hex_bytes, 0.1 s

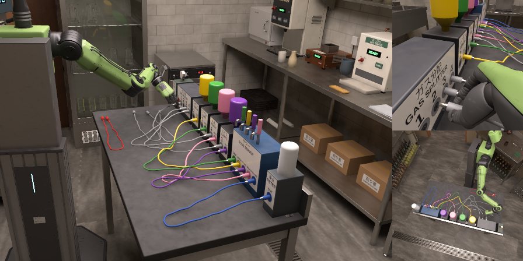R -81 754 1957, 48 85 20, 40 0 -92, 3, tips 16 34 124, 16 60 125, 7 45 62, -10 43 56. Base. Camera 845, 2 42 91, 100 -4 0

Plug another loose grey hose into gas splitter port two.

7CC7FC81C7C279183AFFF800800800800800800800800800800800800800800800
